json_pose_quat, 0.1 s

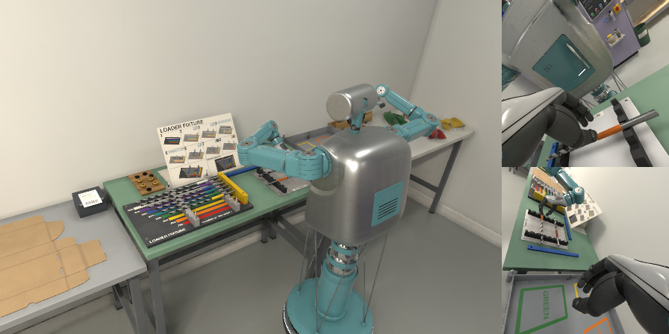R 399 -419 227, 0 0 -100, 71 71 0, 19, tips 15 30 125, 24 63 125, 7 64 126. L 392 63 78, -11 -4 -99, 95 28 -12, 15, tips 15 -32 125, 23 -62 126, 7 -62 126. Base. Camera -728 1110 970, 69 -52 -50, -57 -82 5
{"right": {"position": [0.399, -0.419, 0.227], "rotation": [0.002, 0.383, 0.924, 0.001], "gripper": 0.019, "thumb": [0.015, 0.030, 0.125], "index": [0.024, 0.063, 0.125], "middle": [0.007, 0.064, 0.126]}, "left": {"position": [0.392, 0.063, 0.078], "rotation": [0.035, -0.596, -0.800, 0.048], "gripper": 0.015, "thumb": [0.015, -0.032, 0.125], "index": [0.023, -0.062, 0.126], "middle": [0.007, -0.062, 0.126]}, "base": [0.000, 0.000, 0.000]}

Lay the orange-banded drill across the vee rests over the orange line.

{"right": {"rotation": [0.002, 0.383, 0.924, 0.002], "thumb": [0.015, 0.029, 0.125]}, "left": {"position": [0.391, 0.036, 0.069], "rotation": [0.036, -0.661, -0.748, 0.042], "thumb": [0.015, -0.033, 0.125]}}
